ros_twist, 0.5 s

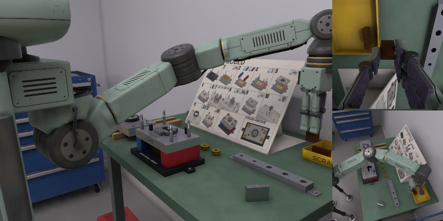R 780 -264 965, -2 1 -100, -100 5 2, 23. Base. Camera 76 -605 1188, 56 79 -24, 81 -58 -4

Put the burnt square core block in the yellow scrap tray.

twist: {linear: {x: 0.087, y: -0.102, z: -0.033}, angular: {x: 0.00, y: 0.00, z: 0.00}}
gripper: {position: 0.000}
cmd_vel: {linear: {x: 0.000, y: 0.000}, angular: {z: 0.000}}
